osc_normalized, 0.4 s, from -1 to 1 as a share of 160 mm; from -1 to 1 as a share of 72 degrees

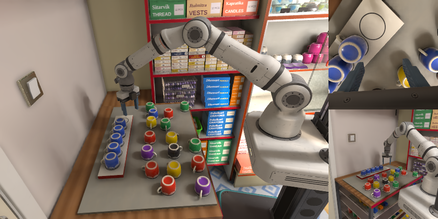R 733 -88 916, 0 -1 -100, -48 -88 1, 68. Base. Camera 366 706 1441, 20 -83 -53, -98 -21 -4

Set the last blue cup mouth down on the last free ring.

[-0.379, -0.410, -0.112, 0.002, -0.004, 0.014, -0.24, 0.000, 0.000, 0.000]
